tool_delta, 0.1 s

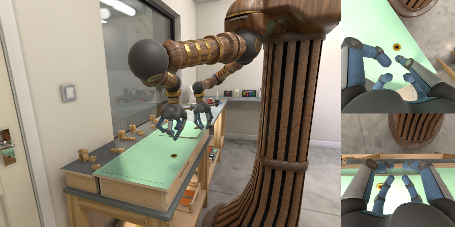R 231 386 1281, 15 99 -6, -91 12 -40, 40, tips 0 -30 179, 30 0 179, 0 30 179, -30 0 179. L 10 333 920, 0 100 0, 96 0 -29, 15, tips 0 1 179, 34 0 132, 0 -34 132, -34 0 132. Base. Camera 452, -1 22 98, 100 3 0

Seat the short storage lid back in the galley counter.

R514503516502503500500t500500500i500500500m500500500r500500500 L500500500t500500500i500500500m500500500r500500501 B500500500
